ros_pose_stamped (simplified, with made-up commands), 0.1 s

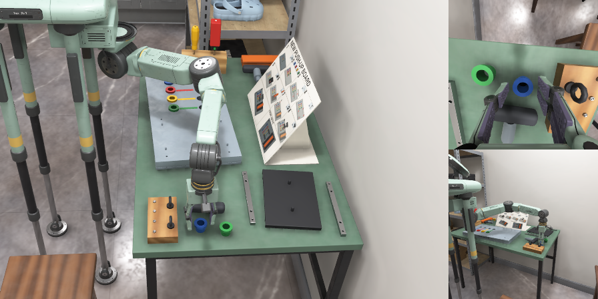R 479 -573 42, 0 0 -100, -100 -8 0, 54. Base. Camera 376 -1622 1197, 11 76 -64, 99 -10 6
pose: {position: {x: 0.4789, y: -0.5726, z: 0.0418}, orientation: {x: -0.735, y: 0.678, z: 0.001, w: 0.002}}
gripper: {position: 0.0544}
base: {forward: 0.0000, left: 0.0000, turn_left: 0.000}

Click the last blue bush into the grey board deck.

gripper: {position: 0.0245}
